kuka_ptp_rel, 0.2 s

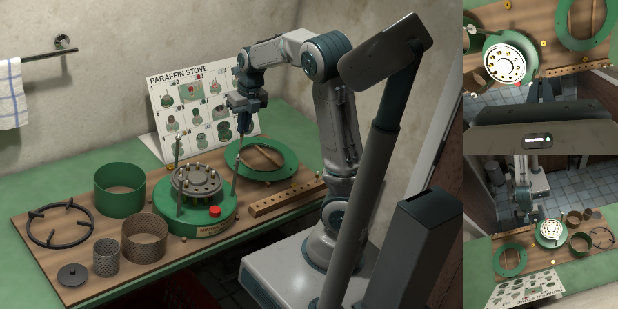R joints -34 16 -40 112 12 56 -7, 490 -5 294, 0 0 -100, -10 -100 0, 6. Torso joints 575. Base. Camera -630 977 1253, 62 -53 -58, -58 -81 12

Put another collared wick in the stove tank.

PTP_REL {A1 -5.13, A2 -0.81, A3 1.50, A4 1.19, A5 -1.11, A6 -0.90, A7 8.38}
GRIP(4.3)
